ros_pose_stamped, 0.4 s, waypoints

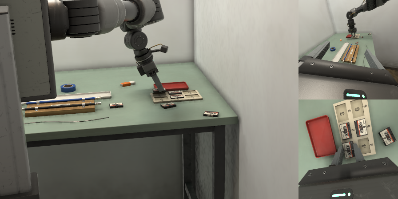R 556 -602 39, -5 -41 -91, -99 13 0, 32. L 502 52 227, 18 -98 -7, -93 -15 -34, 110. Camera -1234 -122 631, 92 -22 -33, -25 -97 -4
right_pose: {position: {x: 0.5561, y: -0.6023, z: 0.0389}, orientation: {x: 0.643, y: -0.736, z: 0.140, w: 0.158}}
right_gripper: {position: 0.0317}
left_pose: {position: {x: 0.5019, y: 0.0517, z: 0.2266}, orientation: {x: 0.473, y: -0.558, z: 0.591, w: 0.339}}
left_gripper: {position: 0.1100}

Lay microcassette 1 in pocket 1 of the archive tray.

right_pose: {position: {x: 0.5557, y: -0.6024, z: 0.0349}, orientation: {x: 0.644, y: -0.736, z: 0.140, w: 0.157}}
right_gripper: {position: 0.0001}
left_pose: {position: {x: 0.5018, y: 0.0516, z: 0.2268}, orientation: {x: 0.473, y: -0.558, z: 0.592, w: 0.339}}
